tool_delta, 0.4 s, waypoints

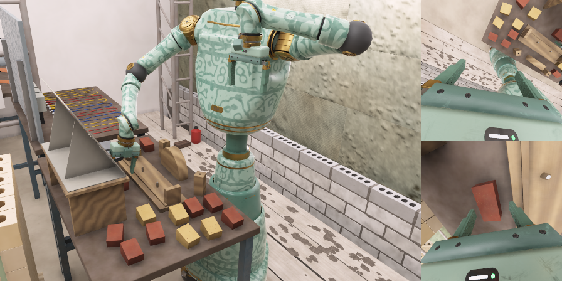R -348 732 1307, -16 98 -10, 84 19 51, 73. L 118 296 1080, -1 100 0, -75 0 67, 110. Base. Camera 800, 1 41 91, 100 -2 0

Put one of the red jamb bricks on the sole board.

R500495541492500499501 L500500500 B500500500
